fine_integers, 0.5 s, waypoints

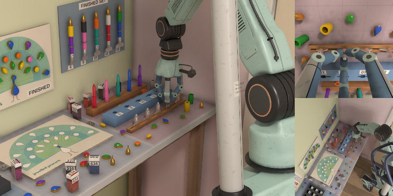R 451 -45 44, 0 0 -100, 23 97 0, 7, tips 0 -10 146, 11 6 147, -11 6 147. Camera -739 886 733, 74 -53 -41, -57 -82 2
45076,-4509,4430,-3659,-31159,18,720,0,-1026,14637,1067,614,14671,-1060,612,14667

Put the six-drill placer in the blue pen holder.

45288,-2982,8855,-3689,-31272,333,0,0,-80,14177,-197,-65,13910,202,-65,13907
